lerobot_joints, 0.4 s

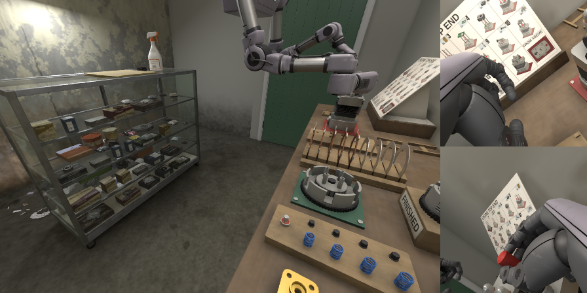R joints 13 -5 81 83 -69 1, 503 27 1056, -28 96 -4, 96 28 4, 14, tips 15 31 124, 22 60 125, 5 60 125, -12 43 55, -28 40 51. L joints -5 14 126 10 -83 8, 430 315 1052, 0 0 -100, -100 0 0, 13, tips 15 -27 109, 23 -66 110, 5 -43 74, -11 -40 66, -27 -37 59. Torso joints 628. Base. Camera 491 -970 1143, -50 73 -46, 82 57 1
{"right_j1.pos": 12.6, "right_j2.pos": -4.8, "right_j3.pos": 80.5, "right_j4.pos": 83.2, "right_j5.pos": -68.5, "right_j6.pos": 0.5, "right_grip.pos": 14, "right_thumb_x.pos": 14.7, "right_thumb_y.pos": 31.5, "right_thumb_z.pos": 124.1, "right_index_x.pos": 21.6, "right_index_y.pos": 60.3, "right_index_z.pos": 125.2, "right_middle_x.pos": 5.0, "right_middle_y.pos": 60.0, "right_middle_z.pos": 125.0, "right_ring_x.pos": -11.8, "right_ring_y.pos": 42.9, "right_ring_z.pos": 55.3, "right_little_x.pos": -27.7, "right_little_y.pos": 39.8, "right_little_z.pos": 50.7, "left_j1.pos": -5.4, "left_j2.pos": 13.9, "left_j3.pos": 126.1, "left_j4.pos": 10.2, "left_j5.pos": -83.1, "left_j6.pos": 8.4, "left_grip.pos": 14, "left_thumb_x.pos": 15.3, "left_thumb_y.pos": -26.8, "left_thumb_z.pos": 108.6, "left_index_x.pos": 22.7, "left_index_y.pos": -66.4, "left_index_z.pos": 109.7, "left_middle_x.pos": 5.0, "left_middle_y.pos": -43.1, "left_middle_z.pos": 73.8, "left_ring_x.pos": -11.3, "left_ring_y.pos": -40.0, "left_ring_z.pos": 65.7, "left_little_x.pos": -27.0, "left_little_y.pos": -37.5, "left_little_z.pos": 59.3, "t1.pos": 627.7, "forward.pos": 0.0, "left.pos": 0.0, "turn_left.pos": 0.0}

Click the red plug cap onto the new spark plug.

{"right_j1.pos": 13.6, "right_j2.pos": -5.6, "right_j3.pos": 77.5, "right_j4.pos": 85.3, "right_j5.pos": -68.2, "right_j6.pos": -1.2, "right_grip.pos": 0, "right_thumb_x.pos": 16.3, "right_thumb_y.pos": 47.4, "right_thumb_z.pos": 118.7, "right_index_x.pos": 20.7, "right_index_y.pos": 52.4, "right_index_z.pos": 122.6, "right_middle_x.pos": 5.0, "right_middle_y.pos": 53.3, "right_middle_z.pos": 121.8, "right_ring_x.pos": -11.6, "right_ring_y.pos": 42.1, "right_ring_z.pos": 55.9, "right_little_x.pos": -27.5, "right_little_y.pos": 39.9, "right_little_z.pos": 50.6, "left_j1.pos": -5.4, "left_j2.pos": 14.0, "left_j3.pos": 126.1, "left_j4.pos": 10.3, "left_j5.pos": -83.1, "left_j6.pos": 8.4, "left_grip.pos": 14, "left_thumb_x.pos": 15.5, "left_thumb_y.pos": -27.2, "left_thumb_z.pos": 108.1, "left_index_x.pos": 22.9, "left_index_y.pos": -66.4, "left_index_z.pos": 109.7, "left_middle_x.pos": 5.0, "left_middle_y.pos": -43.3, "left_middle_z.pos": 73.6, "left_ring_x.pos": -11.5, "left_ring_y.pos": -40.1, "left_ring_z.pos": 65.4, "left_little_x.pos": -27.1, "left_little_y.pos": -37.8, "left_little_z.pos": 58.9, "t1.pos": 627.7, "forward.pos": 0.0, "left.pos": -0.1, "turn_left.pos": 0.0}
